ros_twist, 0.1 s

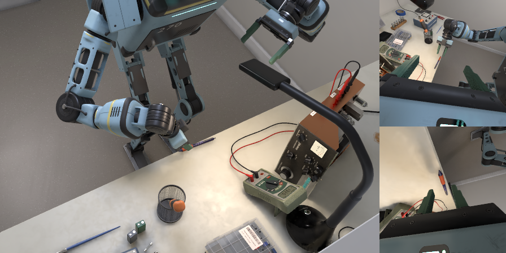R 458 -179 59, 4 51 -86, -100 8 0, 43. L 412 86 328, 16 -86 -49, -99 -17 -3, 110. Camera 1102 -701 1259, -46 38 -80, 52 85 10

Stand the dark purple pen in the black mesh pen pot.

right_twist: {linear: {x: 0.001, y: 0.014, z: -0.061}, angular: {x: 0.00, y: 0.00, z: 0.00}}
right_gripper: {position: 0.043}
left_twist: {linear: {x: 0.000, y: 0.000, z: 0.000}, angular: {x: 0.00, y: 0.00, z: 0.00}}
left_gripper: {position: 0.110}
